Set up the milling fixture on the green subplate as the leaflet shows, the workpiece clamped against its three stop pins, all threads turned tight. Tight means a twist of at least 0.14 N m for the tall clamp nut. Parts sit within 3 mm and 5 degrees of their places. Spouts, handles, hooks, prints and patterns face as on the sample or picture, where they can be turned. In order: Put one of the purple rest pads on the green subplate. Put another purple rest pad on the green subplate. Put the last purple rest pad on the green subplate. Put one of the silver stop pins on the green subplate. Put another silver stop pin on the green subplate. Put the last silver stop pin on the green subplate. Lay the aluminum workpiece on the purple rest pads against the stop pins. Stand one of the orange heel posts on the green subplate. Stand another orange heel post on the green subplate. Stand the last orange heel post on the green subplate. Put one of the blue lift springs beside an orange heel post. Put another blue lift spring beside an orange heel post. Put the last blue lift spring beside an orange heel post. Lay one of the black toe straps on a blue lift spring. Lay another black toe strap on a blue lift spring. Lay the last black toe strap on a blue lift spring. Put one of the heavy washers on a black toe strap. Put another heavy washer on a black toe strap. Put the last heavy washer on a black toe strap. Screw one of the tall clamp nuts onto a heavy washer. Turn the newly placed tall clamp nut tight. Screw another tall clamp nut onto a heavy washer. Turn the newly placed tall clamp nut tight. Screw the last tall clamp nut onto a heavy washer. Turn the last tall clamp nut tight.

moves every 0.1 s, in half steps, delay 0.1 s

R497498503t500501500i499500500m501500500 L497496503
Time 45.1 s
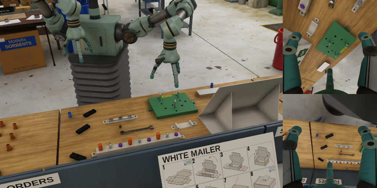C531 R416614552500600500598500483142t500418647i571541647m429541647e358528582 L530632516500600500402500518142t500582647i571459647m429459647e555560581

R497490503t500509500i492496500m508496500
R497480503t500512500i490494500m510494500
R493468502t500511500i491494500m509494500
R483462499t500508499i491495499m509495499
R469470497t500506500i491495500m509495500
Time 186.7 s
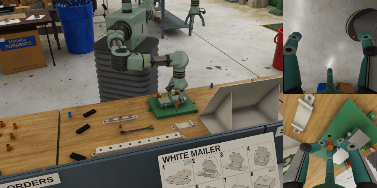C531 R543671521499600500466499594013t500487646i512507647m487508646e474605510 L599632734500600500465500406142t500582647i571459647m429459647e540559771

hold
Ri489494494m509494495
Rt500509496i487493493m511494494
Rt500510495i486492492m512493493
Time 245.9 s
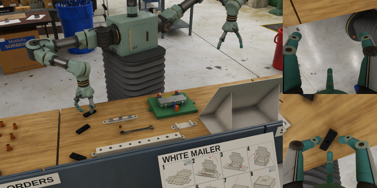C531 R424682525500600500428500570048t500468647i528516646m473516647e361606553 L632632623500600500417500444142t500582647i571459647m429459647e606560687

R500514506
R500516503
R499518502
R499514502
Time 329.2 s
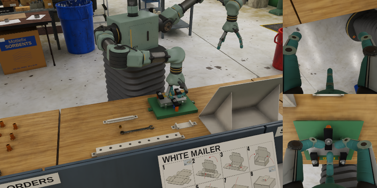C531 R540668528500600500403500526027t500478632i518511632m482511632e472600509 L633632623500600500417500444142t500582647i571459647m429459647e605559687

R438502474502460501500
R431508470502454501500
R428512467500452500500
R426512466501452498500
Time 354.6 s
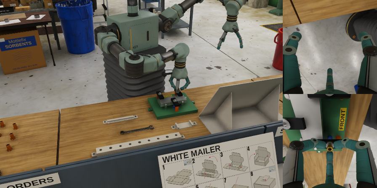C531 R549672554499600500527500596021t500481633i517509633m484509633e489615517 L633632623500600500417500444142t500582647i571459647m429459647e606559687

R497496500500366500500
R497496500500366500500
R499498502501366498500
R497498500501366498500e504472501
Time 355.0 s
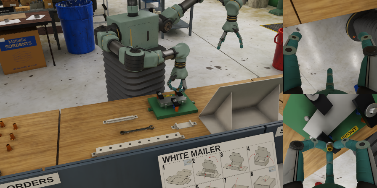C531 R549672554499600500443500582021t500481633i517509633m484509633e489608517 L633632623500600500417500444142t500582647i571459647m429459647e606559687

R497498500501366498500
R497496500500364500500
R497496500500364500500
R497496500500366500500
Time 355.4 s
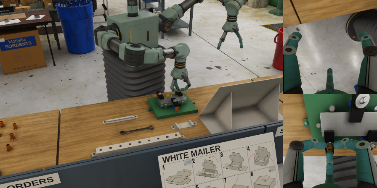C531 R549672554500600500402500518021t500481633i517509633m484509633e489602517 L633632623500600500417500444142t500582647i571459647m429459647e605559687

R496498502501366498500
R496498502503366500500
R497498500501366498500
R497498500500366500500
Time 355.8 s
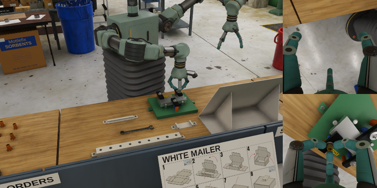C531 R549672554500600500418500443021t500481633i517509633m484509633e490597518 L633632623500600500417500444142t500582647i571459647m429459647e605559687

R498496499500366500500
R499496502500364500500
R497496500501364498500
R497498500501364498500
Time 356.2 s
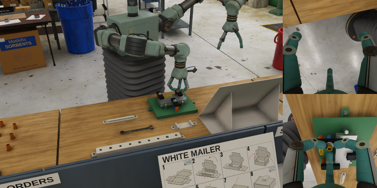C531 R549672554500600500481500402021t500481633i517509633m484509633e491592519 L633632623500600500417500444142t500582647i571459647m429459647e605559687

R497498500502368501500
R499498502500378500500
R499498502500396500500
R497496500501432498500
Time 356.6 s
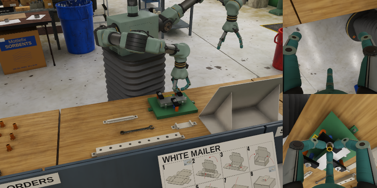C531 R549672554500600500553500415021t500481633i517509633m484509633e492588520 L633632623500600500417500444142t500582647i571459647m429459647e605559687

R497496500500466500500
hold
R497498500500498500500
hold
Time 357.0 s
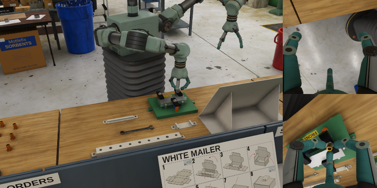C531 R549672554500600500571500429021t500481633i517509633m484509633e492586521 L633632623500600500417500444142t500582647i571459647m429459647e605559687

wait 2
R496498502t500506500i495498500m505498500
R496500502
Ri495497500m505498500
Rt500505500i495497500m505497500
Rt500499500i495497500m502498500
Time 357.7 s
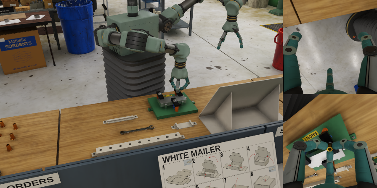C531 R549673554500600500571500429012t500486633i512507633m488507633e492587521 L633632623500600500417500444142t500582647i571459647m429459647e605559687

R497498500500504500500t500500499i498499499m501499499
R497498500500530500500t500503497i496498496m505497496e498512496
R497500500500562500500t500506496i493496493m508496494
R497498500500596500500t500505497i494497495m507496495
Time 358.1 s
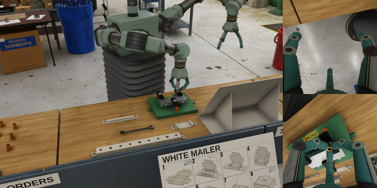C531 R549673554500600500568500427010t500486633i511506633m489507633e492587521 L633632623500600500417500444142t500582647i571459647m429459647e605559687

R497498500500618500500m506496496
R497496500497628500500
R497496500497634500500t500505497i493497495m506496495
R497496500497634500500i492496495m507495495
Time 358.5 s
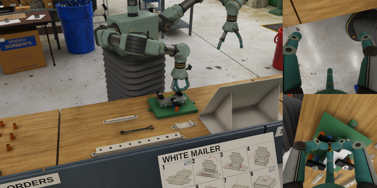C531 R549673554500600500513500401009t500487632i510505632m490506632e491590520 L633632623500600500417500444142t500582647i571459647m429459647e606559687

R496496502500634500500t500506496i492496494m508495494
R497498500500634500500e494532492
R496496502500634500500
R497496500498636499500
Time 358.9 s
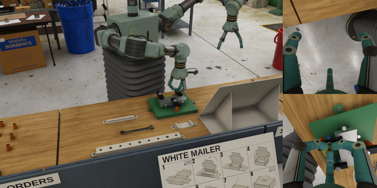C531 R549673554499600500448500414008t500487632i510505632m490506632e491594519 L633632623500600500417500444142t500582647i571459647m429459647e606559687

R499496502498636499500
R499496502498636499500
R499496502500634500500
R497496500499634502500e498540496
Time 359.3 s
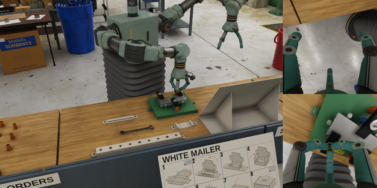C531 R549673554500600500401500486008t500488632i510506632m490506632e490599517 L633632623500600500417500444142t500582647i571459647m429459647e605559687

R497496500499634502500
R497496500499634502500
R497496500500634500500
R497496500498634499500
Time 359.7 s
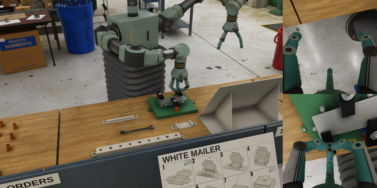C531 R549673554499600500419500559008t500488632i510506632m490507632e489606517 L633632623500600500417500444142t500582647i571459647m429459647e605559687

R497496500498634499500
R497496500499634502500
R497496500499636502500t500505497m508494493
R497496500499636502500
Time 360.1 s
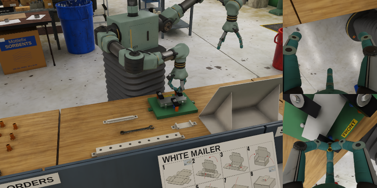C531 R549673554500600500484500599008t500488632i510506632m490507632e488612517 L633632623500600500417500444142t500582647i571459647m429459647e605559687

R497496500500634500500
R497496500500634500500
R497496500500632500500
R497496500499622502500
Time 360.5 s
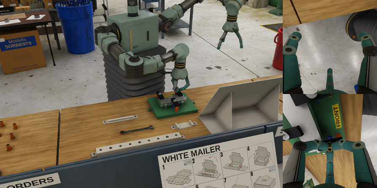C531 R549673554500600500558500581008t500488632i510506632m490506632e488618518 L633632623500600500417500444142t500582647i571459647m429459647e605559687

R497496500499604502500e504538511
R497496500500568500500
R497496500500536500500
Rt500503498i494497496m505495496
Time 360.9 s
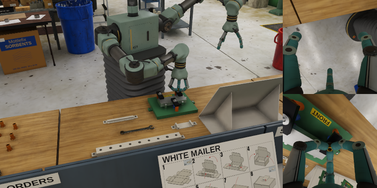C531 R549673554499600500595500531008t500488632i511506632m490506632e488625519 L633632623500600500417500444142t500582647i571459647m429459647e605559687

hold
Rt500504498i493496496
Rt500505497i492496494m507494494
Rt500503498i496498497m504497497
Rt500500499i500500499m501500500
Rt500498500i501501500m499501500
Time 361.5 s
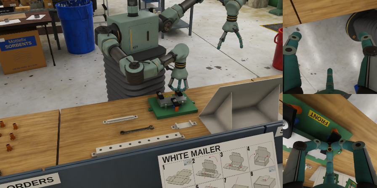C531 R549673554499600500597501526009t500487632i511506632m489506632e489625519 L633632623500600500417500444142t500582647i571459647m429459647e605559687

Rt500497500i502501500m497501500
Rt500496500i503502500m496502500
R496498502i503502500
Ri503502500m497502500
Rt500499500
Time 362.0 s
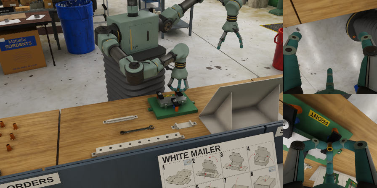C531 R549673554499600500596500526016t500483632i514507633m486508632e489625519 L633632623500600500417500444142t500582647i571459647m429459647e605559687

hold
hold
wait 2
R497498500498482499500t500499500
R497498500498454499500
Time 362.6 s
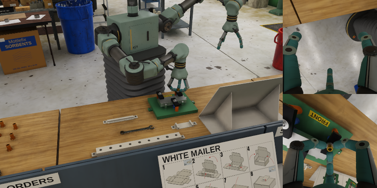C531 R549673554499600500596500526020t500482632i516509633m484509632e488625519 L633632623500600500417500444142t500582647i571459647m429459647e605559687

R497496500500420500500
R497496500501392498500
R497496500503376500500
R497496500501368498500
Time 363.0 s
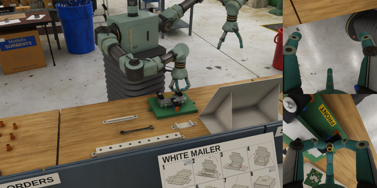C531 R549673554500600500574500567021t500481632i516509633m484509632e489621518 L633632623500600500417500444142t500582647i571459647m429459647e605559687

R497496500500366500500
R497496500500366500500
R497498500500366500500
R499498502501366498500
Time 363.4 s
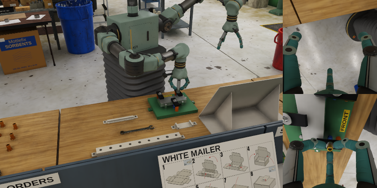C531 R549673554499600500506500600021t500481632i516509633m484509632e489614517 L633632623500600500417500444142t500582647i571459647m429459647e605559687

R497498500501366498500
R497496500501366498500
R497496500500366500500
R497496503500366500500
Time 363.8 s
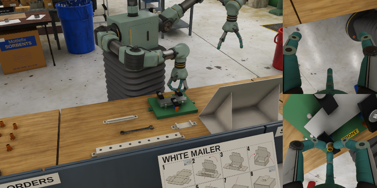C531 R549673554500600500434500575021t500481632i516509633m484509632e489607517 L633632623500600500417500444142t500582647i571459647m429459647e605559687

R497498503500366500500e509474505
R496498502503366500500
R497498500503364500500
R496500499501364498500
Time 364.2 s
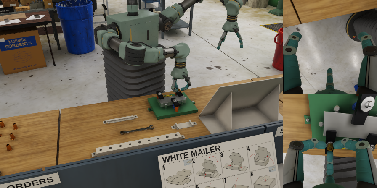C531 R549672554500600500400500508021t500481632i516509633m484509632e490601517 L633632623500600500417500444142t500582647i571459647m429459647e606558687

R497498500501366498500
R497496500500366500500
R497496500500366500500
R497496500500366500500
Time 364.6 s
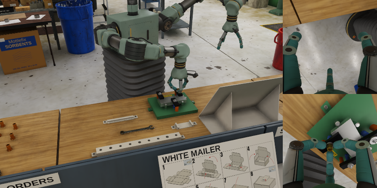C531 R549673554500600500424500435021t500481632i516509633m484509632e491596518 L633632623500600500417500444142t500582647i571459647m429459647e606558687

R497496500501366498500
R497498500501366498500
R497498500501364498500e506488508
R497498500500364500500
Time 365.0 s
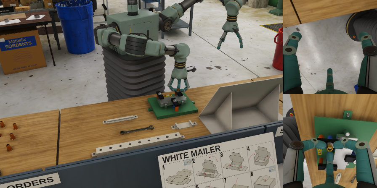C531 R549673554500600500492500400021t500481632i516509633m484509632e491591519 L633632623500600500417500444142t500582647i571459647m429459647e606558687

R496498502500372500500
R497494500500386500500
R496496502500414500500
R497496500500448500500
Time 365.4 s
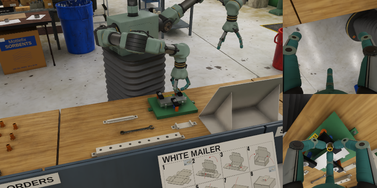C531 R549673554500600500560500420021t500481632i516509633m484509632e492588520 L633632623500600500417500444142t500582647i571459647m429459647e605559687

R497498500
hold
hold
hold
Rt500505500i495498499m504498500
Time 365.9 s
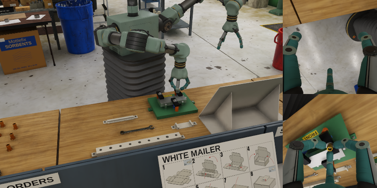C531 R549673554500600500571500430021t500481632i516509633m484509632e492587521 L633632623500600500417500444142t500582647i571459647m429459647e606559687

R499500502
Ri495498500m504498500
Rt500504500i496498500m504497500
R497498500t500504500i496497500m504497500
R497498500500506500500t500499501i500499500m500499500
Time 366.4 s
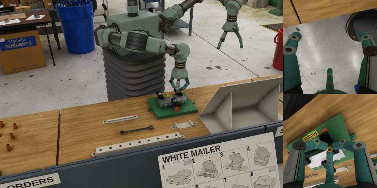C531 R549673554500600500571500430010t500487632i511507633m488507633e493587521 L633632623500600500417500444142t500582647i571459647m429459647e606559687

R497498500500530500500t500501498i497498497m503498497
R497498500500562500500t500504496i493496494m507496494
R496498502500596500500t500506495i491495493m509495493
R496496502500618500500
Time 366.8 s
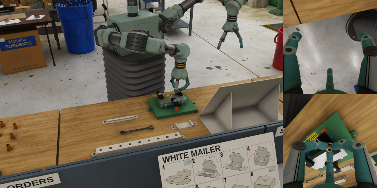C531 R549673554499600500555500417009t500487632i510506632m489506632e492588521 L633632623500600500417500444142t500582647i571459647m429459647e606559687

R496496502500628500500t500504498i493497496m506496496
R496496502498632499500t500505497i493496495m507496495
R496496502498634499500i492496494m508495494
R496496502498634499500
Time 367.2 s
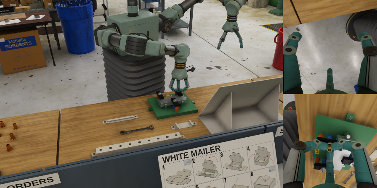C531 R549673554500600500486500401009t500487631i510506632m489506632e492591519 L633632623500600500417500444142t500582647i571459647m429459647e605559687

R496496502500634500500
R497496503500634500500e495532493
R499496502499636502500
R499496502499636502500
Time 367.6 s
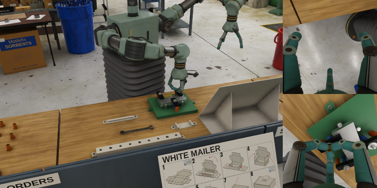C531 R549673554500600500427500432008t500487631i510506632m490506632e491595518 L633632623500600500417500444142t500582647i571459647m429459647e605559687

R499496502499634502500
R499496502498634499500
R499496502498634499500
R499496502498634499500
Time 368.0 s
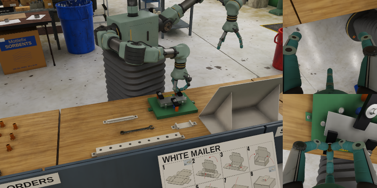C531 R549673554500600500401500513008t500487631i510506632m490506632e490600517 L633632623500600500417500444142t500582647i571459647m429459647e605559687

R499496502499634502500e498540499 Le502498494
R499496502499634502500
R497496500499636502500
R497494500497636500500
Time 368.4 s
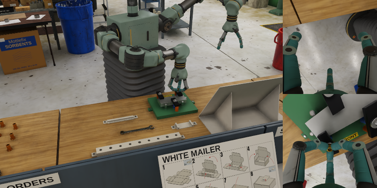C531 R549673554499600500439499579008t500487631i510506632m490506632e489607517 L633632623500600500417500444142t500582647i571459647m429459647e605559687

R497494500498634499500
R497496500498634499500
R497496500500634500500
R497496500499634502500
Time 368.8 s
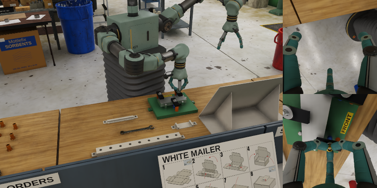C531 R549673554500600500503500600008t500487631i510506632m490506632e488613517 L633632623500600500417500444142t500582647i571459647m429459647e605559687

R497494500499634502500
R497494500499632502500e502546510
R497496500500622500500
R497496500500604500500
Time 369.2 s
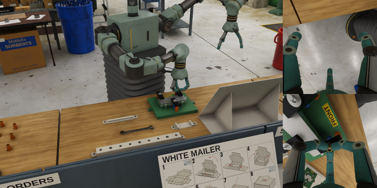C531 R549673554499600500578501562008t500487631i510506632m490507632e489620518 L633632623500600500417500444142t500582647i571459647m429459647e605559687

R497494500498568499500
R497494500500536500500t500502499i494497497m504496497
Rt500503498i494497496m504495496
R497496500500502500500t500504498i493497495m505495496
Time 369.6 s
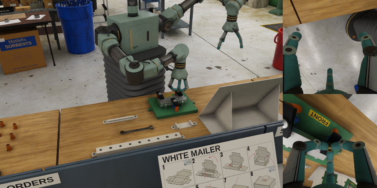C531 R549673554500600500596500528009t500487632i510506632m490506632e488625519 L633632623500600500417500444142t500582647i571459647m429459647e605559687

Rt500503498i493497495m505496496
Rt500504497m506496495
Rt500502499i496498498m503498498
Rt500500501i500500501m500499500
Rt500498500i501501500m499501500
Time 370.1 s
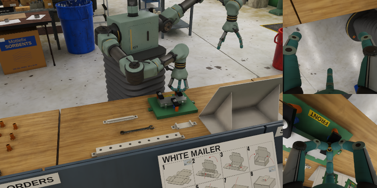C531 R549673554500600500596500528009t500487632i510506632m489506632e489625519 L633632623500600500417500444142t500582647i571459647m429459647e605559687

Rt500497500i503501500m498501500
Rt500496499i503502499m497502499
Ri503502500m497502500
R496496502i503502500m497502500
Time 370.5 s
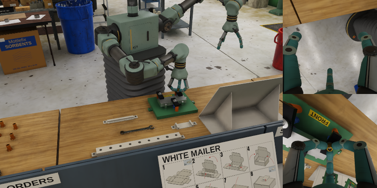C531 R549673554500600500596500528014t500484632i513507633m487507632e489625519 L633632623500600500417500444142t500582647i571459647m429459647e605559687

Rt500499500
Rt500499501i502501500
hold
R497498500500484500500m499500500
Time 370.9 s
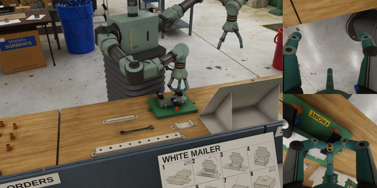C531 R549673554500600500596500528020t500482632i516509633m485509632e488625519 L633632623500600500417500444142t500582647i571459647m429459647e605559687

R497498500500454500500
R497498500501420498500
R497498500501392498500
R497498500501376498500
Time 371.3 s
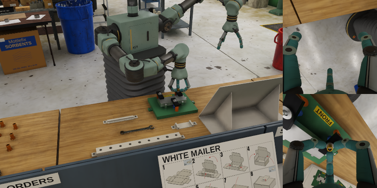C531 R549673554499600500588500547021t500481633i516509633m484509632e489623519 L633632623500600500417500444142t500582647i571459647m429459647e605559687

R497496500500368500500
R497496500500366500500
R497496500501366498500
R497498500501366498500
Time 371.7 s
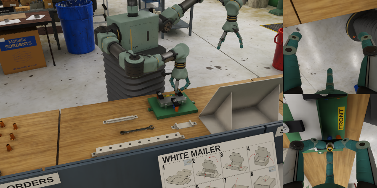C531 R549673554499600500524500597022t500481633i516509633m484509632e489615517 L633632623500600500417500444142t500582647i571459647m429459647e605559687

R497498500501366498500
R496498502500366500500
R496496502500366500500
R497496500500366500500
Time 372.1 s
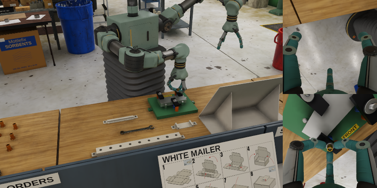C531 R549673554500600500449500586022t500481633i516509633m484509632e489608517 L633632623500600500417500444142t500582647i571459647m429459647e605559687

R497496500503366500500
R497498500503366500500
R497498500501366498500e503476503
R497498500501366498500
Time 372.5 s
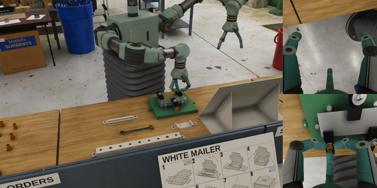C531 R549673554499600500403499526022t500481633i516509633m484509632e490602517 L633632623500600500417500444142t500582647i571459647m429459647e605559687

R497496500500364500500
R497496500500364500500
R499496502500364500500
R497498500501366498500
